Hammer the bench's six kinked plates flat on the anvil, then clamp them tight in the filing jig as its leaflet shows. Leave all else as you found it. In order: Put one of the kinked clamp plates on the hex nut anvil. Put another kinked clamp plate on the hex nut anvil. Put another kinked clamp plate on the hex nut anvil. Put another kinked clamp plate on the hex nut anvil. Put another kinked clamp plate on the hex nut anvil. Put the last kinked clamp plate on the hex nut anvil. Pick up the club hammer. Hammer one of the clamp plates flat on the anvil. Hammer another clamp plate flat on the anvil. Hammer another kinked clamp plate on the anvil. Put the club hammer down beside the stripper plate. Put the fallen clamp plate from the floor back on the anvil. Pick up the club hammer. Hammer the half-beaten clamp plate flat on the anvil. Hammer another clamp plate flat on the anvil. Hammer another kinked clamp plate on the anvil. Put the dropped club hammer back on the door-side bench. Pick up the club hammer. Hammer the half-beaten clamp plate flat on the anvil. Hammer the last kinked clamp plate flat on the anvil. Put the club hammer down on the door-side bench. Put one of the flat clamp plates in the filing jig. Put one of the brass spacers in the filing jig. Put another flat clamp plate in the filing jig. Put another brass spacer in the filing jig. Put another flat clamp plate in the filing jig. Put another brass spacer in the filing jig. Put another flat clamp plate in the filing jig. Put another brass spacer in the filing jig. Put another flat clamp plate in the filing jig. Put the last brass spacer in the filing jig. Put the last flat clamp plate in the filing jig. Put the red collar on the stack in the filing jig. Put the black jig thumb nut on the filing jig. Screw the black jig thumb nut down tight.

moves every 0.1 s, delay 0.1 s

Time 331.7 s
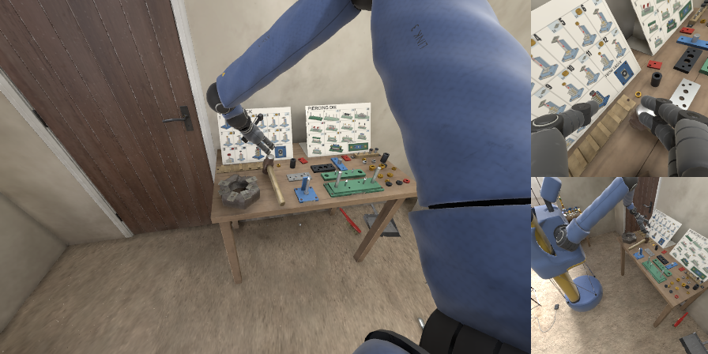C538 R495601447527570566578524442067t500454677i515544678m485544678e552474363 E486538

R495500504509479498500e546523514
R494499503509480499500e554530515
R494499503509480500500e563539516
R495500504508480500500e570547514
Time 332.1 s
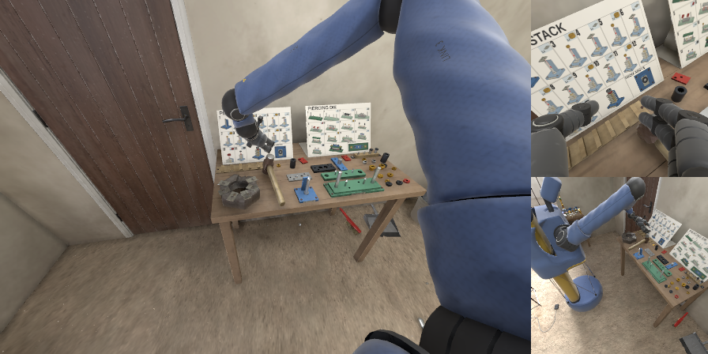C538 R491601449505560580592528474067t500454677i515544678m485544678e572485368 E486538

R495500504508480501500e575553511
R496500504509480502500e573551504
R496499504509481502500e568538495
R495499504508481503500e565533489
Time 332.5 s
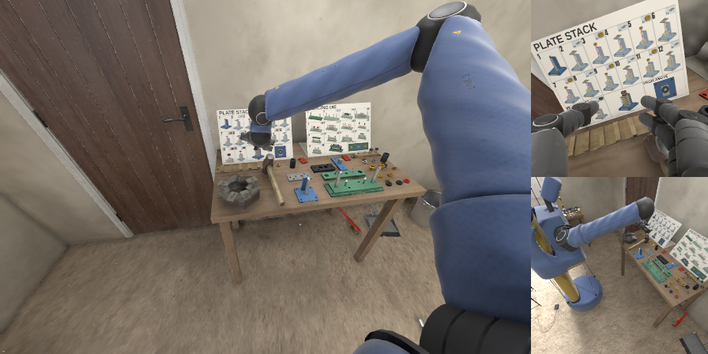C538 R489602451485552584596530499067t500454677i515544678m485544678e598502369 E486538

R494498504508481504500e567544488
R495499504507481504500e566549486
R496499506507480504500
R494498506507480505500e547539485
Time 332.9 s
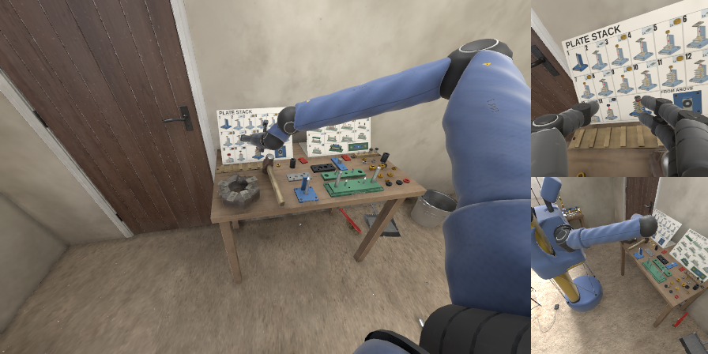C538 R486601453462543582591532525067t500454677i515544678m485544678e620516365 E486538

R493498506507481506500e542545487
R493498506507482506500e532542490
R493499508506483506500
R494498506504487505500
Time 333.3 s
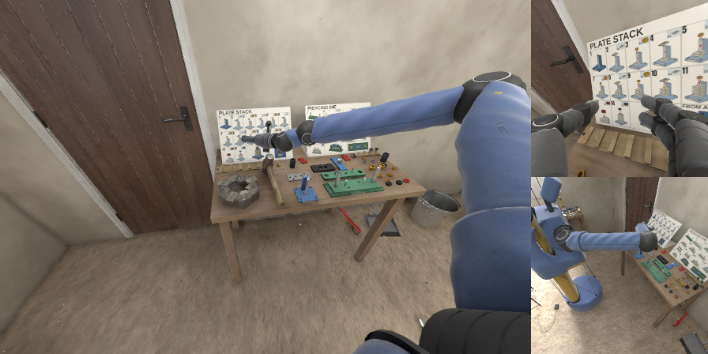C538 R482601456439533572579535551067t500454677i515544678m485544678e631530361 E486538

R496499502502492503500
hold
R499499498501499501500
hold
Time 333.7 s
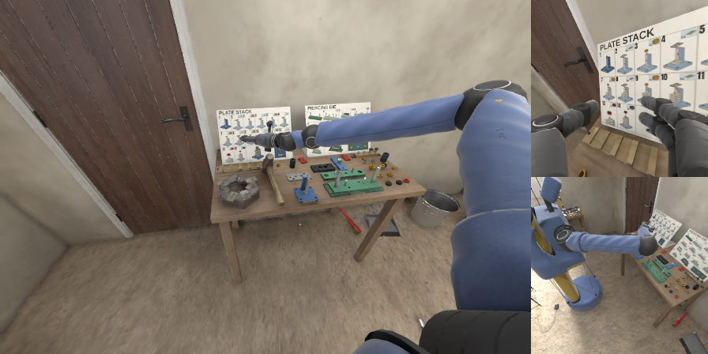C538 R481601457436531570576535554067t500454677i515544678m485544678e633532361 E486538

R500499499
B499502499
B496509493
B492518486
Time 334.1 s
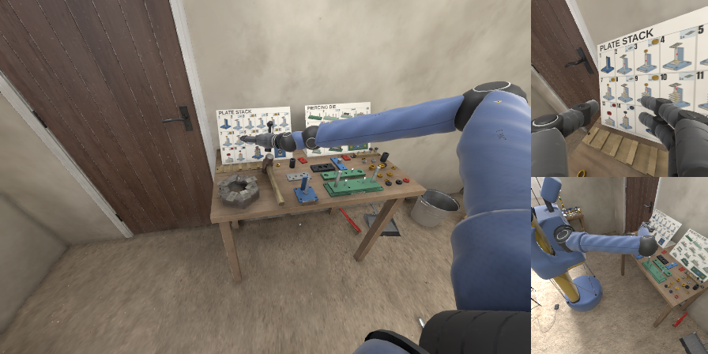C538 R481601456435530570576536554067t500454677i515544678m485544678e633532360 E486538

B488528478
B484537471
B481545465
B478553460
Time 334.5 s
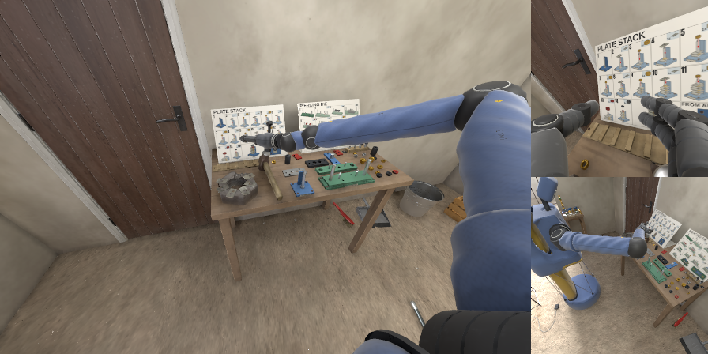C538 R481601456435530570576535555067t500454677i515544678m485544678e633532360 E486538

B476559455
B474563451
B473564450
R500499500 B473565450
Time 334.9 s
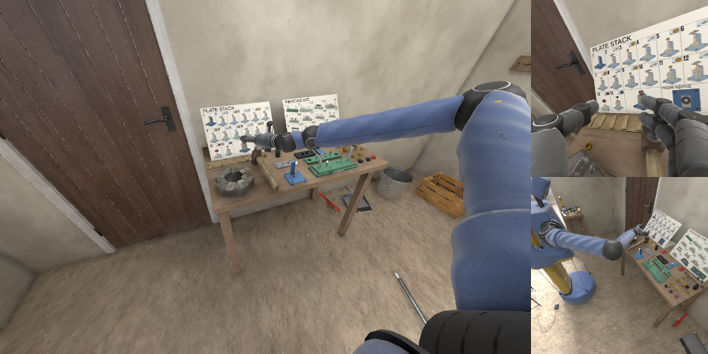C538 R481601457435530570576535555067t500454677i515544678m485544678e633532366 E486538

B474564451
B475562452
B476557456
B478551461
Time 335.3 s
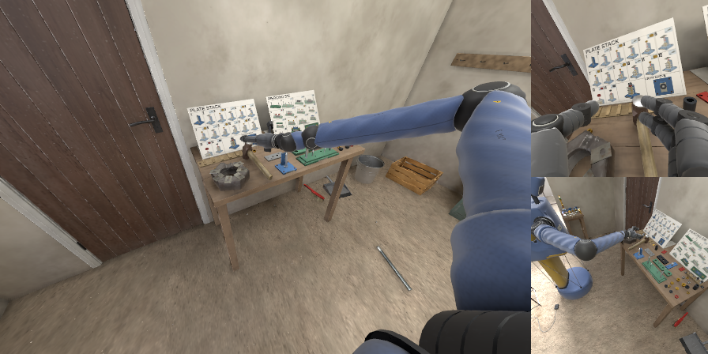C538 R481601457435530570576535555067t500454677i515544678m485544678e634533361 E486538

B482543466
B485535472
B489526480
B493517487
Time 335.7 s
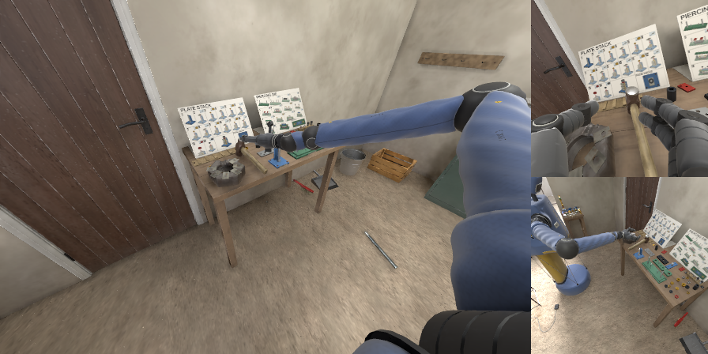C538 R482601457436530570576535555067t500454677i515544678m485544678e634533361 E486538

hold
hold
hold
hold
